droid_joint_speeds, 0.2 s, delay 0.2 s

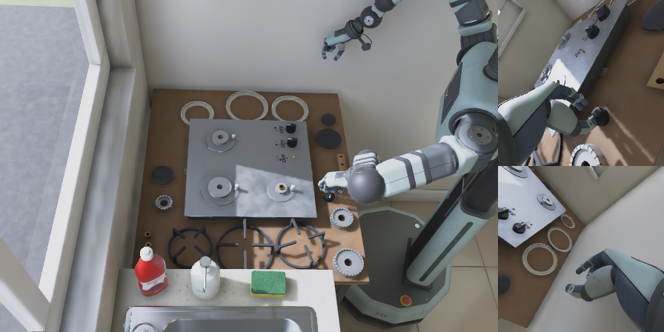R joints 144 11 -5 121 -8 13 -23, 498 -231 234, 0 0 -100, 98 18 0, 13, tips 13 21 105, 13 58 105, 5 36 62, -8 34 55. L joints 87 42 46 130 38 65 -21, 363 182 52, -1 0 -100, -100 -3 1, 27, tips 12 -20 104, 20 -60 105, 6 -59 105, -8 -34 56. Torso joints 823. Base. Camera 426 1141 1429, 13 -56 -81, -95 -31 6

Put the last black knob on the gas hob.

[0.00, 0.00, 0.00, 0.00, 0.00, 0.00, 0.00, 0.84, 0.000, 0.000, 0.000, 0.000, 0.000, 0.000, 0.000, 0.000, 0.000, 0.000, 0.000, 0.000, 0.10, -0.07, -0.46, -0.05, -0.95, 0.07, -0.72, 0.67, 0.000, 0.000, 0.000, 0.000, 0.000, 0.000, 0.000, 0.000, 0.000, 0.000, 0.000, 0.000, 0.000, 0.000, 0.000, 0.00]
